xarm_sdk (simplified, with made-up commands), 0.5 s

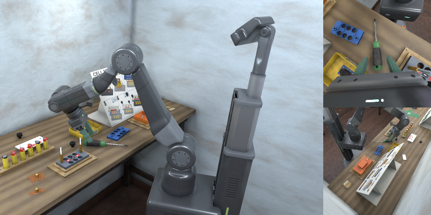R 487 -77 872, -48 -13 -87, -25 97 0, 56. Base. Camera 15 1059 1587, 12 -90 -41, -98 -17 8
arm.set_servo_cartesian([487.2, -77.4, 871.9, 179.9, -30.0, -165.2])
arm.set_gripper_position(431)
base.move(0.0, 0.0, 0.0)

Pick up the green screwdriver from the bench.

arm.set_servo_cartesian([486.3, -77.4, 838.5, 180.0, -30.0, -165.2])
base.move(-0.1, 0.0, 0.0)
